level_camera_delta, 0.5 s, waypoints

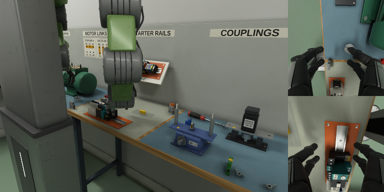R -137 374 928, -2 100 1, -54 0 -84, 89, tips 18 -53 147, 18 52 147, -18 54 146, -18 -54 147. L -525 300 1199, 0 100 0, 62 0 79, 61, tips 19 38 147, 18 -39 147, -18 -39 147, -18 38 147. Base. Camera 439, 0 30 95, 100 -1 0

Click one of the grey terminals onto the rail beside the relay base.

R622481487499457498501t500500500i500501500m500500500r500500500 L500500500500500500501t500500500i500499500m500500500r500500500 B500500500
